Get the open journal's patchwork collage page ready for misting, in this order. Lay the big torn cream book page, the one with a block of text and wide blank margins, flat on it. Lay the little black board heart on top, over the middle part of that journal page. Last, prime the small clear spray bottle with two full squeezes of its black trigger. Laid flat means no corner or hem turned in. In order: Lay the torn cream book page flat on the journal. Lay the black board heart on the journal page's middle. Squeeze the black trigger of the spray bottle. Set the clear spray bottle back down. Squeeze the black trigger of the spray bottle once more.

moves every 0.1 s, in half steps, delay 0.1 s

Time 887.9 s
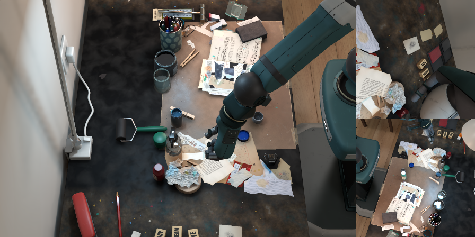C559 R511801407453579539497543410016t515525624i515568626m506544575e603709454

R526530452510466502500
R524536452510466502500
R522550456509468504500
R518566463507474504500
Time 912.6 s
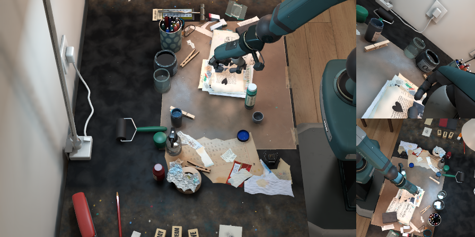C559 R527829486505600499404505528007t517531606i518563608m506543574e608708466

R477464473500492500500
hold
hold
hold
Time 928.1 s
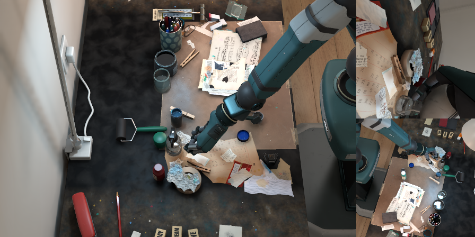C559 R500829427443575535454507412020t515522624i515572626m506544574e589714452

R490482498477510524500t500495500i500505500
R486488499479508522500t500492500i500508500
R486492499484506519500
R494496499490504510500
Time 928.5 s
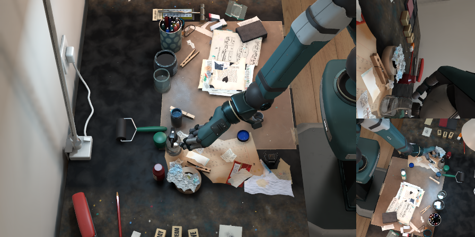C559 R498824427434570528448485416024t515520624i516574626m506544574e588714452

hold
R500500500
hold
hold
hold
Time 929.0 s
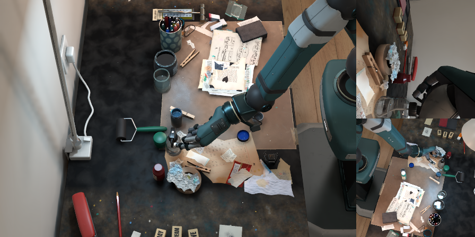C559 R496824426430567526448477418032t515515624i515580626m506544574e586715452

R494500501
R487500501
R485500501
R489500502
R492500500500500500500
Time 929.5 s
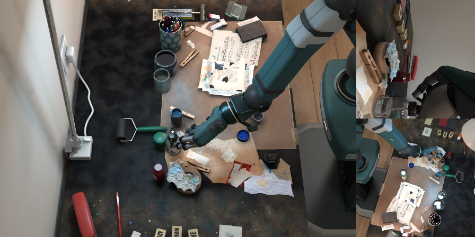C559 R494824427430567526447477418032t515515624i515580626m506544574e585715452

R492500500
R490500500
R492500500
R494500501
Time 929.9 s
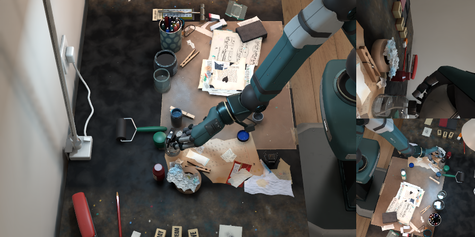C559 R492824427430567527447477418032t515515624i515580626m506544574e584716452

R498500502500500500500
hold
hold
R498498500
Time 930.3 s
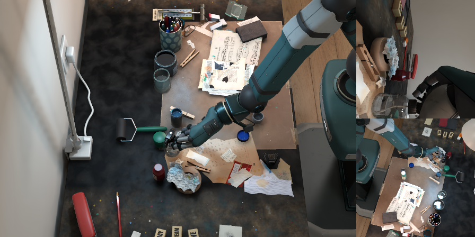C559 R491824427430567527447477418032t515515624i515580626m506544574e583716451

R494498499
R493498494
R494498491
R495498487500498500500
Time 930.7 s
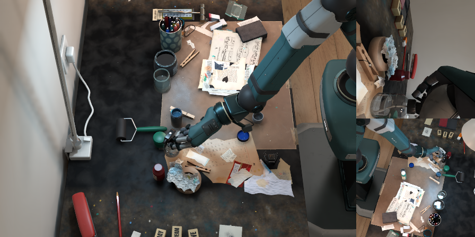C559 R491823426430567527447477418032t515515624i515580626m506544574e583716451

R495498485500498500500
R498498489
hold
R500500498
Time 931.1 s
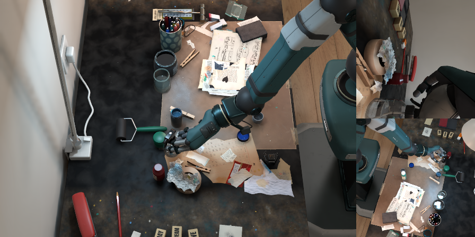C559 R489823424430567525448477418032t515515624i515580626m506544574e583716451

R500500498500500500500
R498500500
R489498502
R481498502498502500500t500502500i500499500
R483500505498504498500t500508499i500493499m500500499
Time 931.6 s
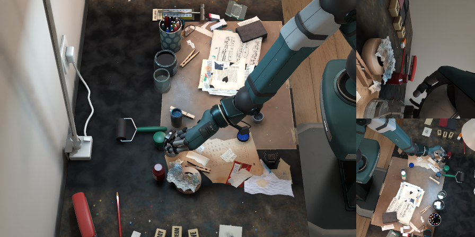C559 R488823423430567526448477418032t515515624i515580626m506544574e582717451

R488500508t500503500i500496500m500500501
Rt500510499i500491499m500500499
R498498502t500498500i500501500m500500501
hold
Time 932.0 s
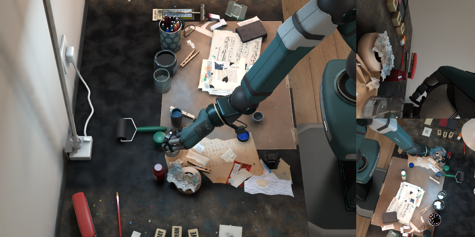C559 R486823424431568526446477419023t515520624i515574625m506543574e581717451

hold
hold
R500500502500500502500
R501500504502500502500
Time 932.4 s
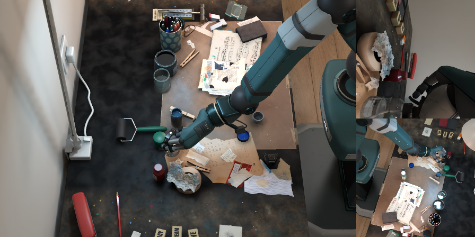C559 R486823424431568526446477419027t515518624i516576625m506544575e581717451

R502500502502500502500
hold
R500502500
hold
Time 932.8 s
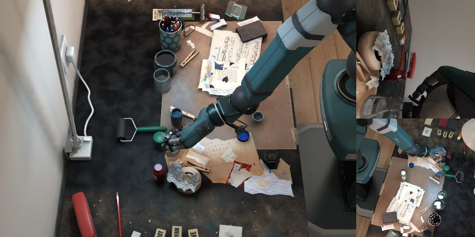C559 R486823425430566527447477419027t515518624i516576625m506544575e581717451

hold
R500498500498500498500
R500498500499502496500t500505500i500495500
R500500500501500496500
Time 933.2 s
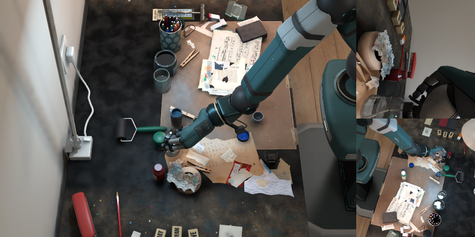C559 R486823425431567527446477419027t515518624i516576625m506544575e581717451

R500502500501500494500i500495500
R502504502503500495500t500500501i499500500
R502504502503500496500t501511498i501487497m500500498
Rt502524493i503474492m500500497
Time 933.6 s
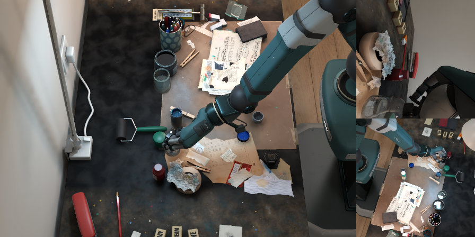C559 R486823425433569527446480419022t515521624i515573626m506544575e582717451

R500502500500500498500t504537486i506463485m500500497
Rt504536485i506465485m500500497
Rt505531489i505472489m500500497
Rt503520493i502484494m500500497
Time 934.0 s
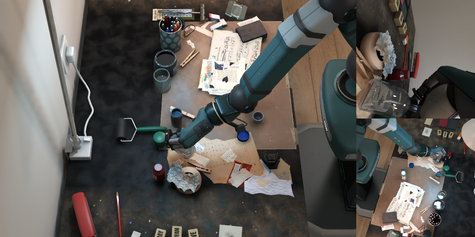C559 R486823425434570528445481418007t514530623i516561623m506544570e582717451

Rt503513497i502491498m500500497
Rt502508498i501495499m500500497
Rt501505499i500499500m500500497
Rt501502499i500501500m500500497
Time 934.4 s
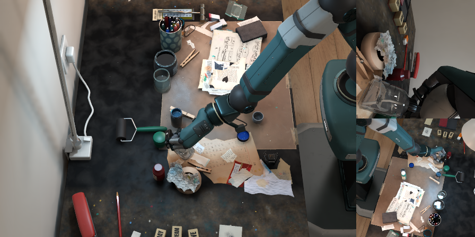C559 R486824425434570528445481418010t516529623i516563624m506544567e582717451

Rt501500500i499502501
Rt500499500i499502500m500501499
Ri499500500
R500498500500500502500t500501500i501498500m500500501
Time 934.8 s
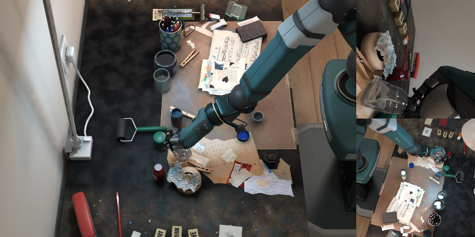C559 R486823425434570528445481418013t516528623i515566625m507544564e582717451

R498496500497500504500t500499500i501500500
R498496498497500505500t500496500i501503500
R500498498497500505500t499491500i500509500m500500502
Rt499491500i499511500m500500503
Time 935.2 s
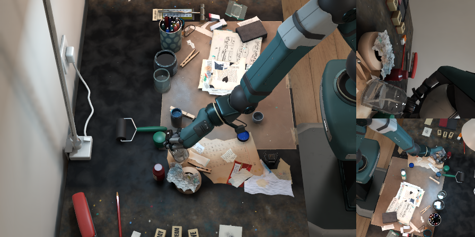C559 R486823425432569527446478419014t516526624i516567625m507544565e582717451

Rt499494501i499507501m500500506
Rm500500506
Rm500500505
Rt500499500m500500503
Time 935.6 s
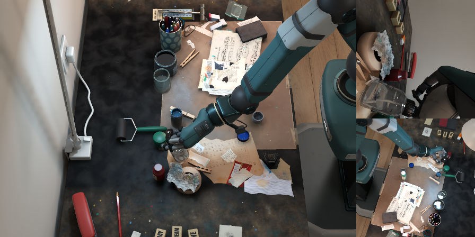C559 R486823425431568526446477419028t515517624i515577626m507544571e581717451

hold
hold
Rm500500501
R502500500
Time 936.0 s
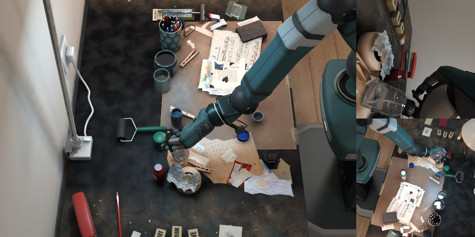C559 R486823425431568526446477419029t515517624i515577626m507544574e581717451

R505500497
R508500493500498500500
R510500492
R508500493500498500500
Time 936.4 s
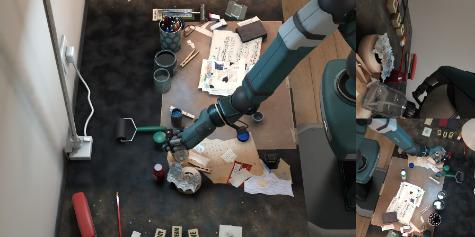C559 R487823424431568526447477419029t515517624i515577626m507544574e582717451

hold
hold
hold
R504492501
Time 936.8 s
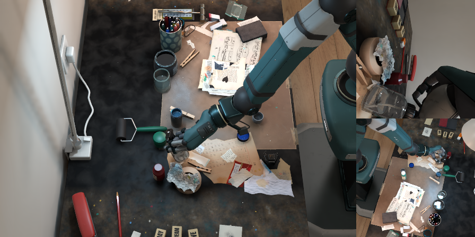C559 R488823423431568525447477418029t515517624i515577626m507544574e582717451

R509482498
R519476490498498498500
R524472485496498491500
R517464489490506481500
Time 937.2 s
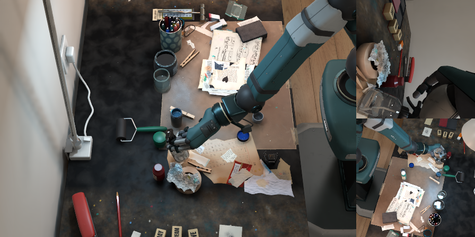C559 R490820422431568524448477418029t515517624i515577626m507544574e586715451

R505456497485512474500
R496460501483516472500
R491468504483518472500t500505500i500495500
R486476507485520472500t501509499i501490498m500500499
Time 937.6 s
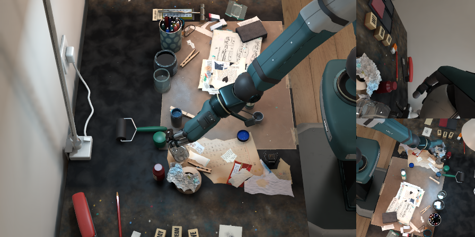C559 R492811421448583521436479426029t515517624i515577626m507544574e595711454

R484482509485520472500t500504500i500497500m499500500
R483490511487520473500t500509498i501490498m500500499
R481494512487522475500t499499501i499502501m500500501
R481496512487524475500
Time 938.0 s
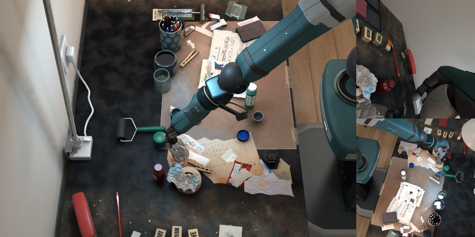C559 R489808423470594518422487439015t515525623i516567625m506544574e595711455

R481498512489524475500t500496501
R481498512489524475500i500502500
R481496512488526477500
R481496514488526477500
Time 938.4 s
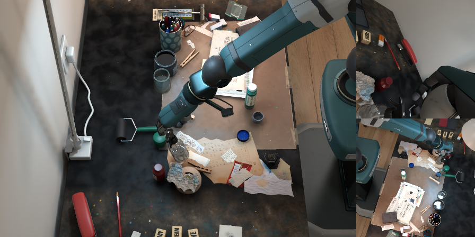C559 R486808425489598514412496453021t515522625i515572626m506544575e590713455

R481498514490526478500
R483500513491526476500
R485504511493526476500
R488508510492526478500
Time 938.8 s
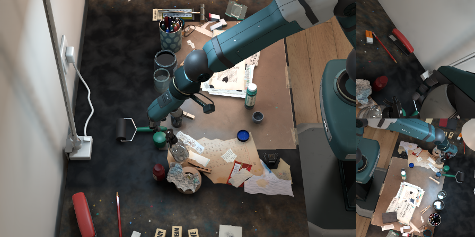C559 R483808427511599505404512474021t515522624i515572626m506544575e583716454

R492510507492528478500
R495514505492528478500
R495518505494526478500
R497516504496524479500
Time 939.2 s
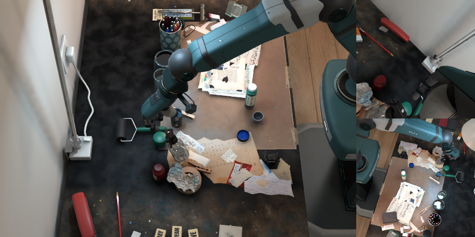C559 R482810428528596495404528493021t515522624i515572626m506544575e576719454

R500512502497520483500
R500506502
R500502502500502498500
hold
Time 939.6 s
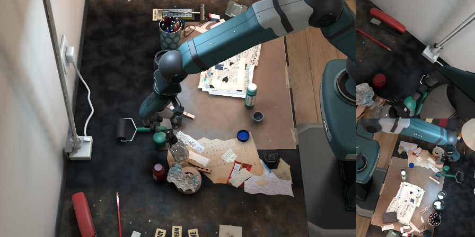C559 R482812428537593490407537504021t515522624i515572626m506544575e571723453

R500500500500500500500
R500502500t500505500i500495500
R504512499t500505499i500495499m500500499
R511524498t500504500i500496500
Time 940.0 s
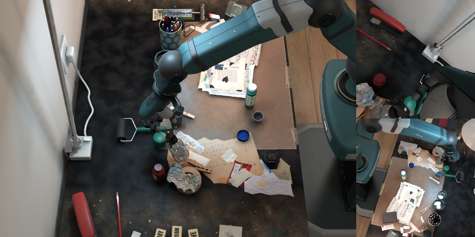C559 R482813428537593490407537504018t515524624i515570626m506544575e571723453

R511526496t500503499i500496499
R509520498t500498500i500501500
R506512499t500503499i500496499
R502506498t500498500i500501500
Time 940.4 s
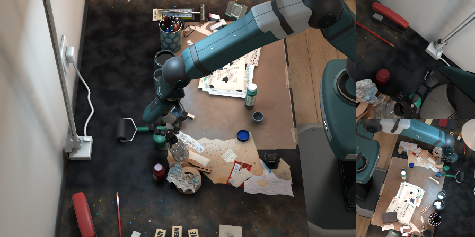C559 R484818428537592490407537504013t515527624i515567625m506544574e571723453

Rt500502500i500497500
Rt500506499i500494499m500500497
Rt500502501i500498501m500500501
Rt500502501i500498501
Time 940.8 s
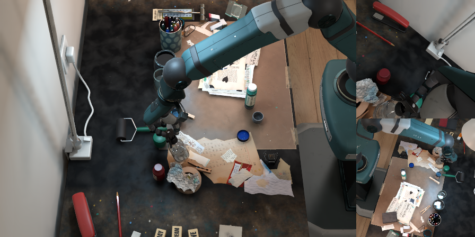C559 R484818428537593490407537504008t515530623i515562624m506543572e571723452

Rt500502501i500498501m500500502
Rt500504500i501494500
Rt500505500i501494500
Rt500505500i501494500
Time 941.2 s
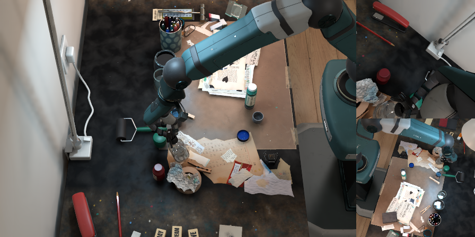C559 R484818428537593490407537504005t515532624i516560626m506543574e571723452

Rt500502499i500497499
Rt501506498i501493497m500500497
Rt501508497i501492496
Rt501509497i501491497m500500497
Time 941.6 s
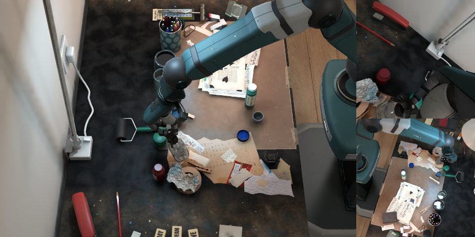C559 R484818428537593490407537504003t515533624i516558626m506544573e571723452

Ri501492498m500500497
Rm500500497
Rt500508498m500500497
hold
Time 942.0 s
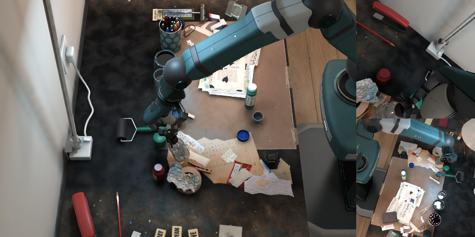C559 R484818428537593490407537504002t516533624i516558626m507544569e571723452

R502494500500498502500m500500497
R504490501499498504500
R506486501498500510500m500500497
R508486502497500514500
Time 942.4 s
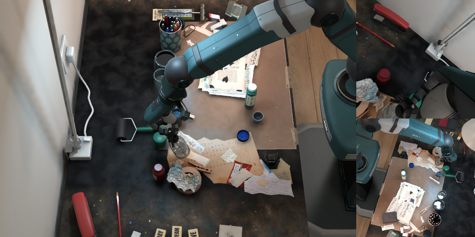C559 R485817428535593490407536503003t515533624i516558626m507544566e572722453

R510486502496500520500m500501497
R512490502495500523500
R514494503495502525500
R514496503493502525500
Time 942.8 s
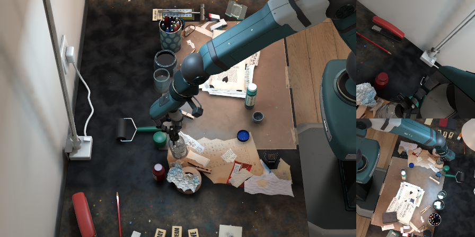C559 R487815428519597487402520502003t515533624i516558626m507545563e580717454

R512498502495500523500
R512500501496500520500
R508500500497500516500
R504500501498500510500
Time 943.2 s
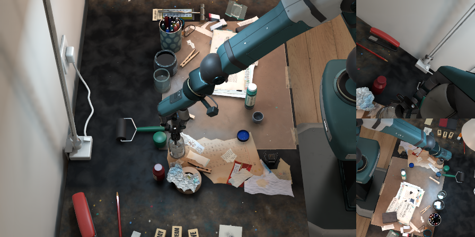C559 R488815428503598483400503502003t515533624i516558626m507545563e587714456

R502500500
hold
hold
R503500505491510502500
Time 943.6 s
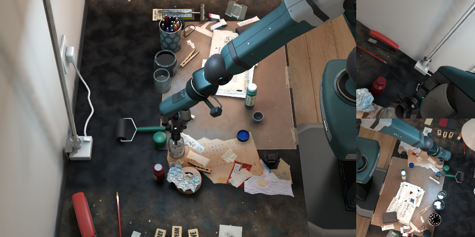C559 R489815428500598482400500502003t515533624i516558626m507545563e589713456

R504502511485520505500
R507502514480526506500
R507504516476528507500
R507504516474530507500
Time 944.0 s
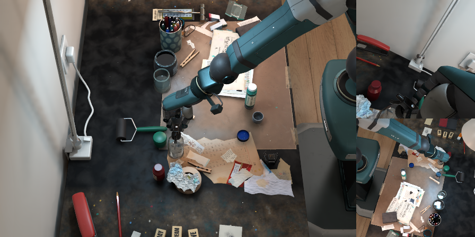C559 R489815430494596473401498515003t515533624i516558626m507545563e590713457

R509504516474530507500
R509504516476528507500
R507504516476524507500
R506504511481520504500
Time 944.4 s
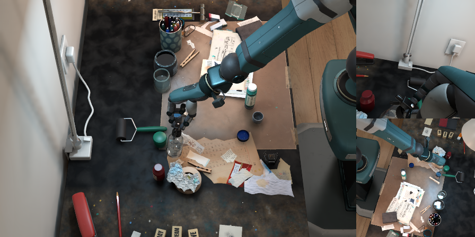C559 R491816433480588456408498539003t515533624i516558626m507545563e592712458

R504502509485514503500
R501502506493508503500t502508498
hold
R500500500500500500500
